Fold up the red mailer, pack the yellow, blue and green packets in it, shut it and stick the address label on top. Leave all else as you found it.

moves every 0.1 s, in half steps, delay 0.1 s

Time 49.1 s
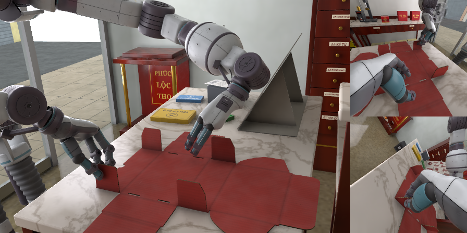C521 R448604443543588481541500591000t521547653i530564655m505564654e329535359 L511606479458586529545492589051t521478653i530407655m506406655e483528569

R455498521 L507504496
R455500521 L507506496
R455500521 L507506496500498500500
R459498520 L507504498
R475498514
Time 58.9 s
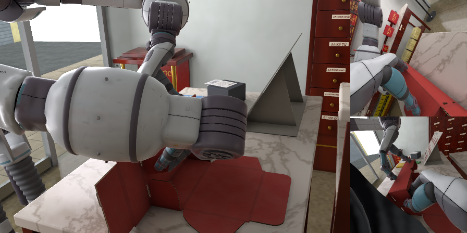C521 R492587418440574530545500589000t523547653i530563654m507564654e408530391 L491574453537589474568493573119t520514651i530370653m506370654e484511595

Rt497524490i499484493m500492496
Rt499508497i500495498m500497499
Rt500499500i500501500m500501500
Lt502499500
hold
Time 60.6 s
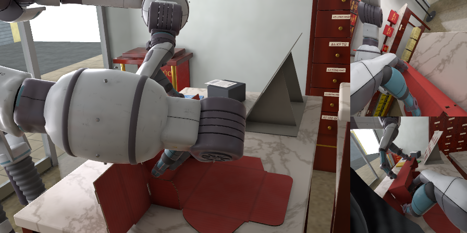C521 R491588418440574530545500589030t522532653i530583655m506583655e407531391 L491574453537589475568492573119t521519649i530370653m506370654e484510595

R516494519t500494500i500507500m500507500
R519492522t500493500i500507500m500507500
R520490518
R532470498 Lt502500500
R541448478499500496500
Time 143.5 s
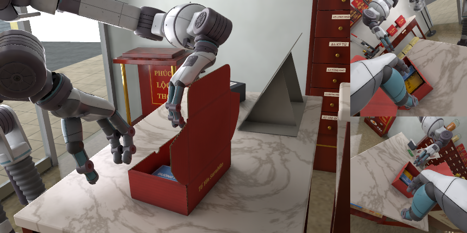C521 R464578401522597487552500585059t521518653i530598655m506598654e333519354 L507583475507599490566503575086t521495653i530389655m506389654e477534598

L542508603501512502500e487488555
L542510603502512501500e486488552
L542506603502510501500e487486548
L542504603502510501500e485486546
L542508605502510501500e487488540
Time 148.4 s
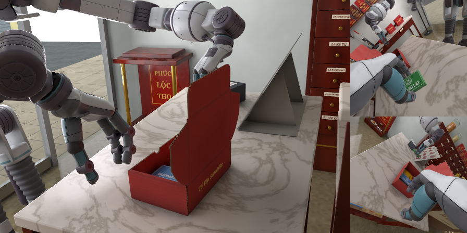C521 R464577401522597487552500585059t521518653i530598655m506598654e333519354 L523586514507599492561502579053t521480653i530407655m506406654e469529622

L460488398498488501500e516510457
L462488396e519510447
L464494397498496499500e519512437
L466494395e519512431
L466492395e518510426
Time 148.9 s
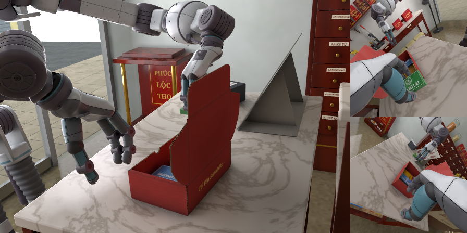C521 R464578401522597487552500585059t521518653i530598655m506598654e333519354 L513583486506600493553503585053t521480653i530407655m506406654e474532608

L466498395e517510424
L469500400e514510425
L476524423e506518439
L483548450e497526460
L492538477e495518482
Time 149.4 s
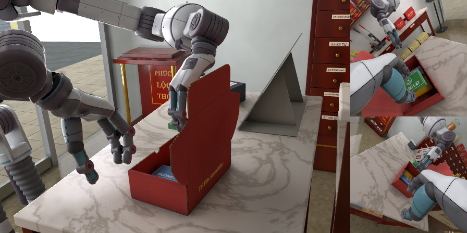C521 R464578401522597487552500585059t521518653i530598655m506598654e333519354 L505584459507599492553503585053t521480653i530407655m506406654e479535588

hold
hold
hold
L501536498498498499500
L503570497
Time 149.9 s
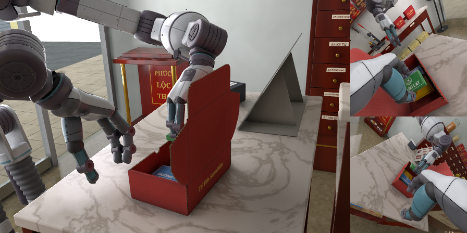C521 R464577401522597487552500586059t521518653i530598655m506598654e333519354 L504589456507599492553503585053t521480653i530407655m506406654e478537585

L501582498
L502564499
L500546500
L499532502
L498514499
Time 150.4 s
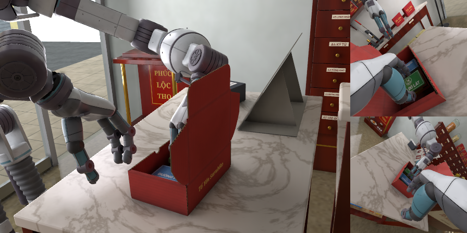C521 R464577401522597487552500585059t521518653i530598655m506598654e333519354 L504606456507599491552504585053t521480653i530407655m506406654e475545584

L500504500e504494501
hold
hold
Lt501491499i499506499m500503500
Lt500497500i500502500m500501500
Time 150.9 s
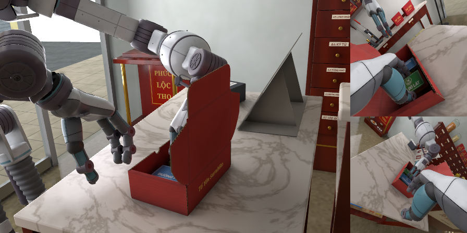C521 R464577401522597487552500585059t521518653i530598655m506598654e333519354 L504608456507599491552504585056t521481653i530405655m505405654e475545584

Lt500501500i500499500m500499500
hold
Lt500501500i500499500m500499500
Lt500501500i500499500m500499500
Lt500503500i500497500m500496500
Lt500504500i500495500m500494500
Lt500503500i500496500m500493500
Lt500501500
Lm501496500
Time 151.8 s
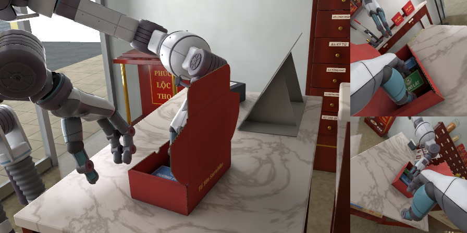C521 R464578401522597487552500585059t521518653i530598655m506598654e333519354 L504608456507599491552504585065t521485653i530400655m505399654e475545584

Lm501500500
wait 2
L500496500t501500500m500501500
L500470500
L500442500
L500420500
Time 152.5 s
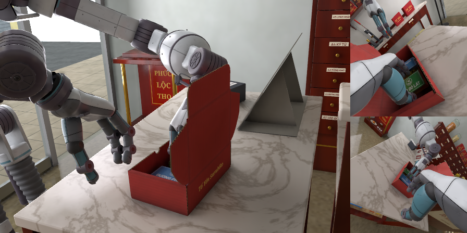C521 R464578401522597487552500585059t521518653i530598655m506598654e333519354 L504605456507599491552504585065t522485653i530400655m506399654e475544584

L499418502
L500446500
hold
hold
hold
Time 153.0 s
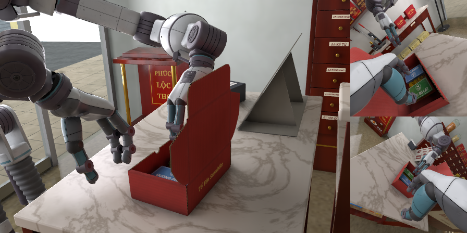C521 R464578401522597487552500585059t521518653i530598655m506598654e333519354 L504590456507599491552504585065t522485653i530400655m506399654e478539585

L500498500
hold
hold
L500500500
L500500500
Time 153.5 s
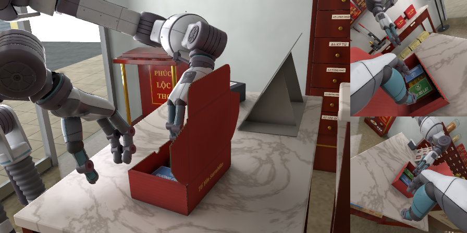C521 R464578401522597487552500585059t521518653i530598655m506598654e333519354 L504590456507599491552504585065t522485653i530400655m506399654e478539585

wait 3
R501500498 L499500498 B500502500
R499500496 B500504499
R499500496 L499500496 B500505498
R500500494 L497500495500498500500 B500507497
R499500489500498500500 L496500493 B500509497
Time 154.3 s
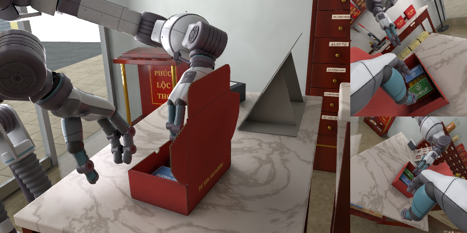C521 R464577401522597487552500585059t521518653i530598655m506598654e333519356 L504590456507599491552504585065t522485653i530400655m506399654e478539586

R497500487 L494500490500498500500e504494495 B500510496
R499500487 L494500490 B500511496
R500500485500498500500 L495500488500498500500 B500512495
R498500485 L495500488 B500513495
R496500484500498500500 L494498486500498500500 B500515495
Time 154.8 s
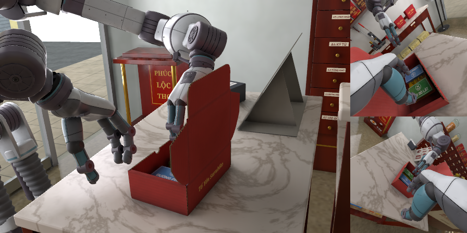C521 R464577401522597487552500585059t521518653i530598655m506598654e332519361 L504590456507599491552504585065t522485653i530400655m506399654e482538587

R497500482 L494498486 B500516494
R498500483500498500500 L494500486500498500500 B500516494
R499500481500496500500 L494500484500496500500 B500516494
R498502479e501492498 L492500483 B500516494
R497500481499498502500 L492500483498498499500 B500516493
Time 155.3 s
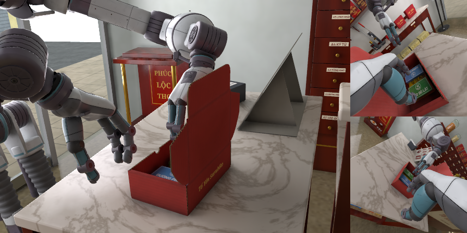C521 R465578401523597487552499586059t521518653i530598655m506598654e331519369 L504590456507599492552503585065t522485653i530400655m506399654e487539589

R497500481 L494500484 B500516494
R498500483500498500500 L494500486500498500500 B500515494
R498500483 L494500486500496500500 B500515494
R497500482500498500500 L494500486 B499514495
R497500482 L493500488 B499513495
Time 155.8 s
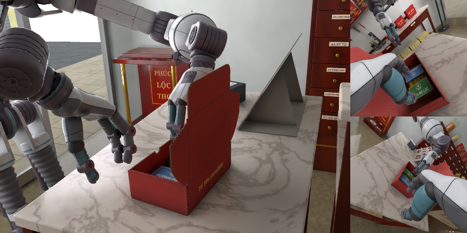C521 R464578401522597487552500585059t521518653i530598655m506598654e330518377 L504590456507599491552504585065t522485653i530400655m506399654e492539590

R497500487500498500500 L494500490500498500500 B500512495
R497500487 L494500490 B500510496
R499500487500498500500 L496500491 B500509497
R499500489 L496500491 B500508497
R500500494 L498500493500498500500 B500506497
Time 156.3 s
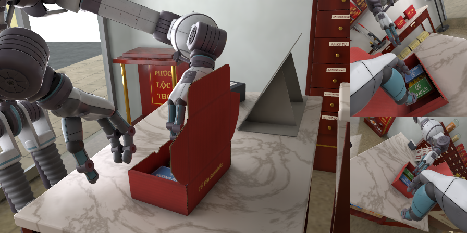C521 R464577401522597487552500585059t521518653i530598655m506598654e330518383 L504590456507599491552504585065t522485653i530400655m506399654e495539591

R499500496 L497500495 B500504498
hold
L499500498
hold
hold
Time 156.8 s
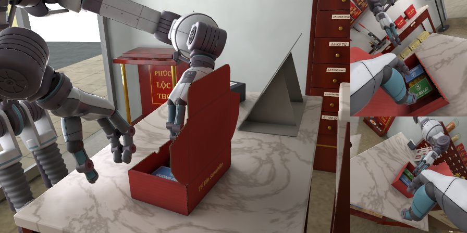C521 R464577401522597487553500585059t521518653i530598655m506598654e330518385 L504590456507599491552504585065t522485653i530400655m506399654e496539591

R500500500
hold
hold
hold
R527466507500492500500t500502500i500499500m500499500 L516462517501502498500t500499500i500501500
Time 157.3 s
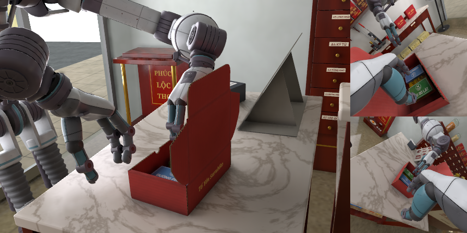C521 R464577401522597487553500585059t521518653i530598655m506598654e330518385 L504590456507599491552504585065t522485653i530400655m506399654e496540591

R553430517500482500500t500505500i500496500m500496500 L534424536499504498500t500496500i500504500m499504500
R566412522500480500500t500506500i500495500m500495500 L542404545497506497500t499493500i500508500m499507500
R566422524499480502500i500495500m500495500 L541414547499506498500t499490500i500505500m500510500
R565422522499478502500t500504500i500495500m500495500e591482502 L543412539497512495500t500496500i500505500m500505500e516454523
R560424516499476502500t500503500i500496500m500496500e590476506 L547412534496520491500t500497500i500505500m500505500e517450515
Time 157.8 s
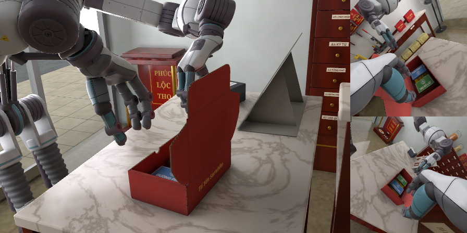C521 R479559407524597491538499593049t521523653i530593655m506593654e345517385 L513569466510599489556504582050t521477653i530406655m506407654e499532598

R550448507500470500500t500501500i500498500m500499500e584484511 L550416530495524488500t500501500i500501500m500499500e513456506
R540476498500466500500t500505499i500496499m500499499 L551426526495528488500t500497500i500502500m500501500e511462497
R529500491500464500500t500501500i500499500m500499500 L547448519496532491500t500499500i500501500m500501500
R522512487500464500500t500502500i500497500 L539474509498536493500m500501500
R517520484499464502500t500499501i500501501m500500501 L529498500499538498500t500495499i500504499m500502500
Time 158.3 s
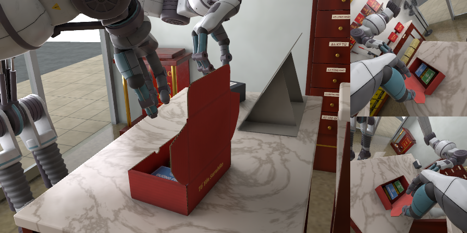C521 R490551407526596500504499600041t521527653i530588655m506590654e370515389 L527550473515597479579501562045t521475653i530410655m506410654e503521598

R515522483498464501500i500501500 L524512494500538500500t500498500i500501500m500501500
R514524485498464501500 L521520491502536499500t500497500i500502500
R514526485498464501500 L519524493502536499500t500501500i500498500
R517538490498472499500m500499500 L519522493500536500500i500499500
R518556497499482502500e540510519 L519526491502536501500
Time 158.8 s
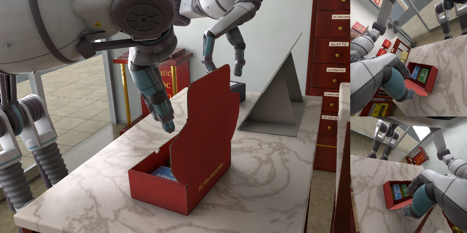C521 R494556404525596508474499596042t521527654i530589655m506590655e382515394 L532554471508596475594501534041t521472653i530412654m506410654e503520587

R516568500499490502500e529516516 L516542486502528499500
R516564502e517520513 L511558482502520499500
R508540502e506514508 L505568483502510499500
R502510501 L502562484
L500536492
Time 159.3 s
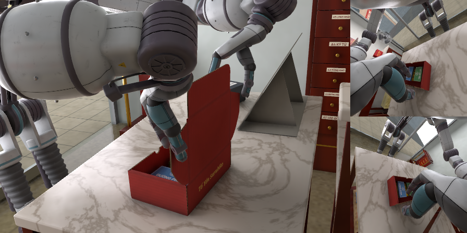C521 R498571404524597509468499595042t521527654i530589655m506589655e390520398 L535568467503597475599501515042t521473653i530411654m506410654e501522573

L498514499
hold
hold
hold
hold
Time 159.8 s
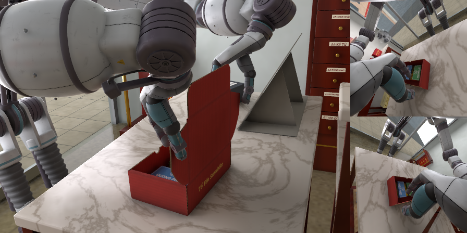C521 R498570405524597509468499595042t521527654i530589655m506589655e389519398 L535571467503597475599500515042t521473653i530411654m506410654e500523571

R499500498 L501500498
L501500498
hold
hold
R500502500t500504500i500497500m500496500 L498502499t500497500i500503500m500503500
Rt500506500i500495500m500495500 Lt500495500i500504500m500504500
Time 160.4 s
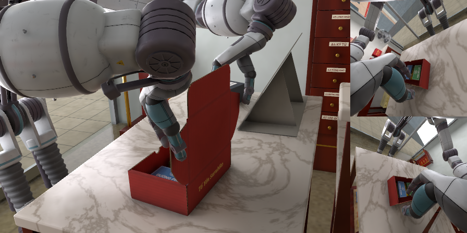C521 R497570404524597509468499595042t521527654i530589655m506589655e389519398 L535571466504597475599500515042t521473653i530411654m506411654e500523571

R500502500t500506500i500495500m500495500 L500502500i500504500m500504500
R500502500498500499500t500505500i500495500m500494500 Lt500496500i500504500m500504500
R499502502t500505500i500495500m500495500 Lt500497500i500504500m500504500
Rt500505500i500495500m500494500 L498502501498500499500t500497500i500504500m500504500
R500502500t500505500i500495500m500494500 Lt500497500i500504500m500504500
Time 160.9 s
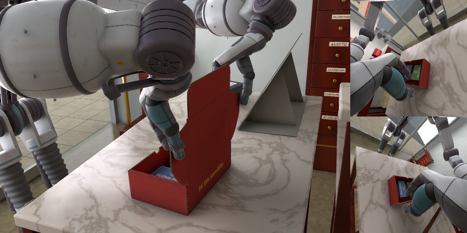C521 R497571404525597508468500595025t522535654i530581655m506580655e389519398 L535572466504597475599500515030t522467653i530418654m506417654e500524571

Rt500505500i500495500m500494500 Lt500496500i500504500m500504500
Rt500500499i500495500m500499500 Li500504500m500504500
R500502500i500495500 L500500500t500496500i500505500m500504500
Ri500495500m500501499 Lt500496500i500505500m500505500
R499502502500504500500i500495500 L498502501501498498500t500501500i500505500m500499500
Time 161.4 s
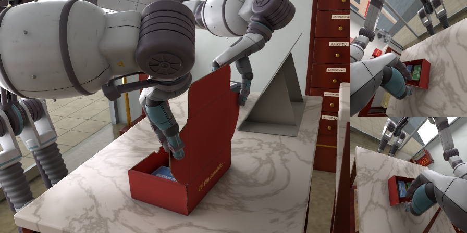C521 R497571405525597508468500595018t521537653i530574655m506577655e389520398 L535572467504596474599500515020t522463653i530424655m506422654e500524572

R491502510500516500500i500494500 L488502505501486498500i500505500m500499500e505506536
R483502518501530498500t500499501i500494500 L477502508498470499500i500505500e506516562
R480500521499536496500 L473498509496464501500i500505500e503522573
R482496522499536496500t501512497i500493497m500496499 L473496507496462501500i500505500e502522569
R488500522502536494500t503526492i500487493m500492497 L475500501496462499500t500498500
